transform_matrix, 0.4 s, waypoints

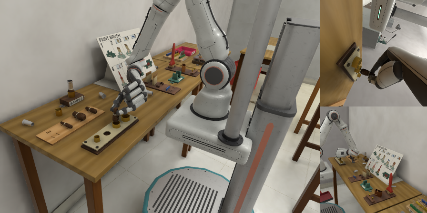R 364 248 93, 19 92 -35, -98 21 0, 2, tips 21 50 176, 23 81 178, 9 64 89, -14 61 80, -31 60 72. Base. Camera -88 844 535, 36 -79 -49, -89 -45 8
matrix: -0.075 -0.978 0.195 0.364 -0.337 0.209 0.918 0.248 -0.939 0.003 -0.345 0.093; gripper: 0.002; thumb: 0.021 0.050 0.176; index: 0.023 0.081 0.178; middle: 0.009 0.064 0.089; ring: -0.014 0.061 0.080; little: -0.031 0.060 0.072
base: 0.000 0.000 0.000

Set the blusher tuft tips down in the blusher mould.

matrix: -0.108 -0.977 0.182 0.363 -0.336 0.208 0.918 0.249 -0.936 0.037 -0.351 0.085; gripper: 0.000; thumb: 0.022 0.058 0.174; index: 0.023 0.075 0.175; ring: -0.015 0.061 0.080; little: -0.031 0.059 0.072
